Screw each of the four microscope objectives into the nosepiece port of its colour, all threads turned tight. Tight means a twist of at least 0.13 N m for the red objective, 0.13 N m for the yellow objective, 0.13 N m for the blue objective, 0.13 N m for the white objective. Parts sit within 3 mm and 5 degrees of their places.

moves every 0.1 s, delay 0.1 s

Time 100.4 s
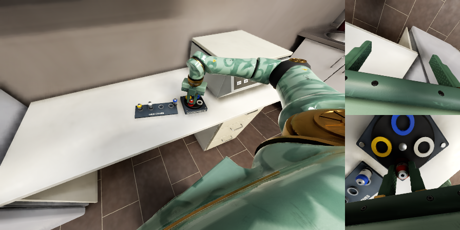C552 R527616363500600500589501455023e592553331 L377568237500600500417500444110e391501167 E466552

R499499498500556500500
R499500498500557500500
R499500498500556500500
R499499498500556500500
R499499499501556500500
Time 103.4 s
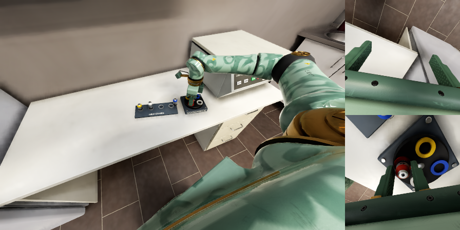C552 R527615363500600500518500598031e592548332 L377568237500600500417500444110e392501167 E466552

R501500500500444500500
R500499500499443500500
R500499499499444500500
R500499500499444500500
R501500500500444500500
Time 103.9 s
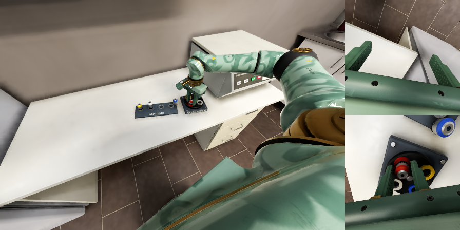C552 R527615363500600500424500565031e592546332 L377568237500600500417500444110e392501167 E466552

R500500500500443500500
R500499499499443500500
R500499499499448500500e499493501
R501500499500467500500
hold
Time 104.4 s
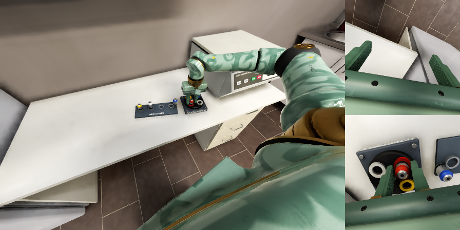C552 R527616363500600500404500473031e591544333 L377568237500600500417500444110e392501167 E466552

R500500500500498500500
hold
R500499500
R501499499500502500489
R501499499500508500500
